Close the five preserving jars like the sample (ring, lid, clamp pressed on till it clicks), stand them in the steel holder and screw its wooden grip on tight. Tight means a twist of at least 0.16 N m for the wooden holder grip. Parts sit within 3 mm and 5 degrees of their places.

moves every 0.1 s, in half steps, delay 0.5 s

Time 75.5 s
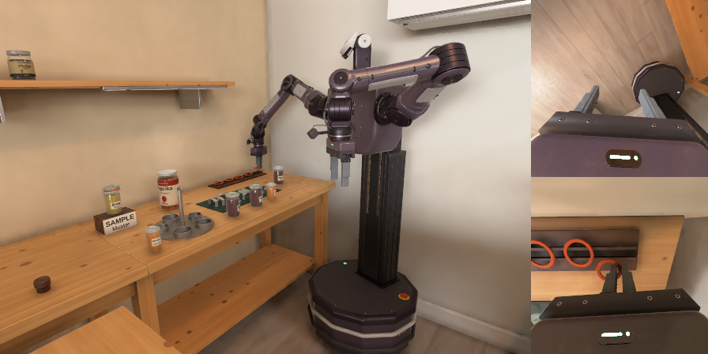C514 R488611736499600500553500585008e539486710 L555567490500600500483500599073e628484486

R517484375500460500500
R518484376500460500500
R516484377498460500500e477508494
R515484375498460500500e468518494
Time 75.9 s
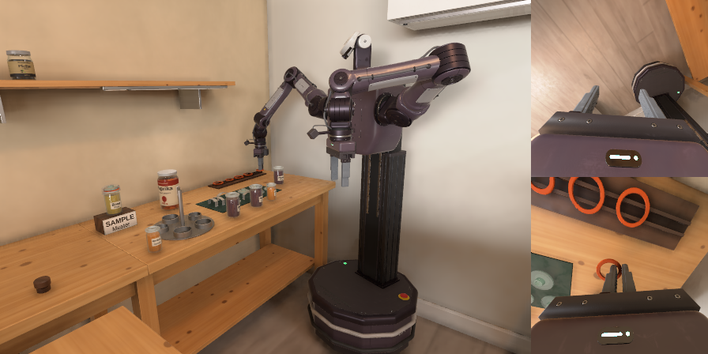C514 R491607709499600500525500597008e541478707 L555567490500600500483500599073e628484486

R516484377500460500500e458530497
R516482379500460500500e445534490
R514484391500464498500e441540486
R513488403500468500500e441546484
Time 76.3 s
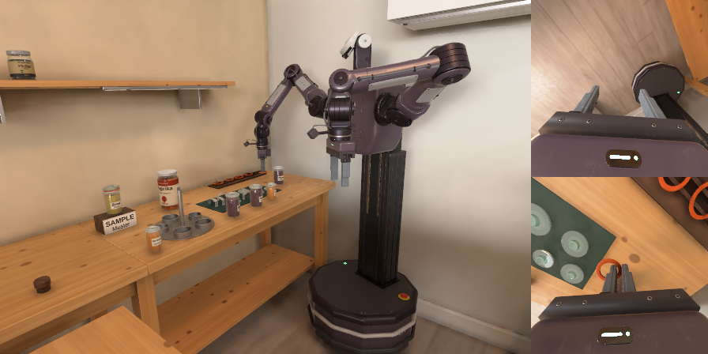C514 R494604682499600500494500600008e539478705 L555567490500600500483500599073e628484486

R510488409498472500500e442536474
R510486411498472500500e441506452
R510486409498470500500e439488428
R510488415498472500500e449478425
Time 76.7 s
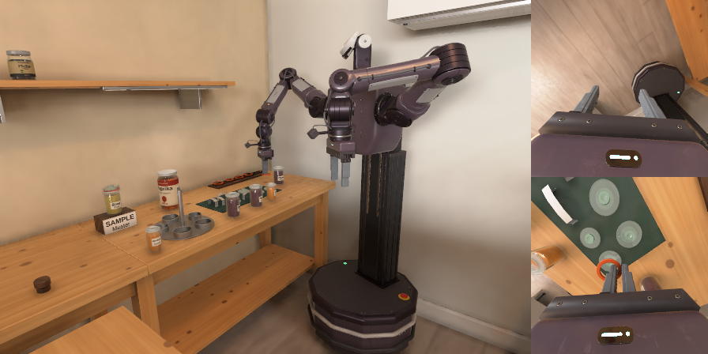C514 R498600655500600500464500593008e528485703 L555567490500600500483500599073e628484486

R511490429498478500500e463476430
R507492455498486500500e479486455
Re493494482
hold
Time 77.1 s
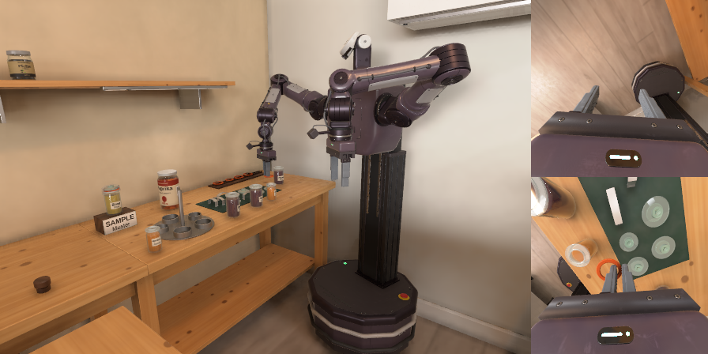C514 R500598635500600500445499583008e515487693 L555567490500600500483500599073e628484486

hold
hold
hold
R498510502
